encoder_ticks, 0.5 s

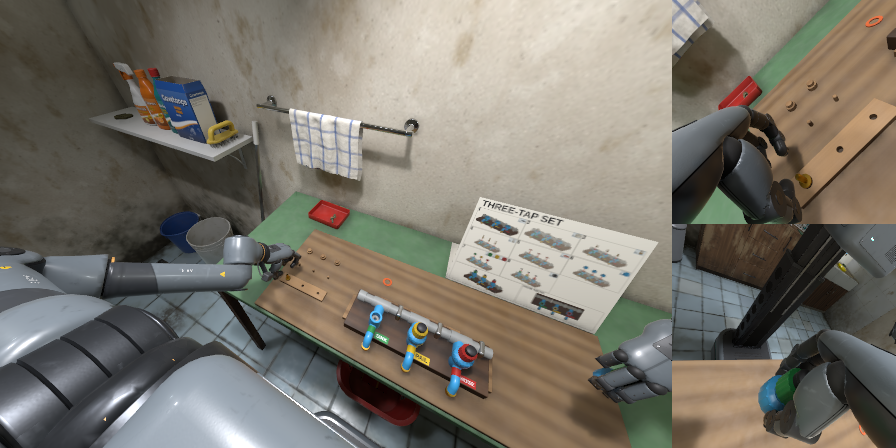R joints 66 85 -77 97 129 -91 -120, 453 -362 211, 2 1 -100, -77 64 -1, 36, tips 17 20 124, 26 73 125, 6 72 124, -14 43 56. L joints -24 84 -23 118 22 -22 53, 422 396 67, 0 0 -100, -99 15 0, 15, tips 17 -24 107, 26 -67 109, 6 -43 74, -13 -40 66. Torso joints 743. Base. Camera 122 40 702, 63 35 -69, 48 -88 0
2803,3016,1171,3147,3512,1017,682,36,17,20,124,26,73,125,6,72,124,-14,43,56,1771,3004,1789,3391,2303,1793,2655,15,17,-24,107,26,-67,109,6,-43,74,-13,-40,66,743,0,0,2048

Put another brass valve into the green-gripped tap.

2804,3016,1171,3147,3512,1016,682,21,19,39,120,25,61,122,6,64,122,-13,43,56,1813,2938,1739,3342,2279,1792,2624,5,17,-30,108,24,-57,109,6,-44,74,-13,-40,66,744,0,0,2048
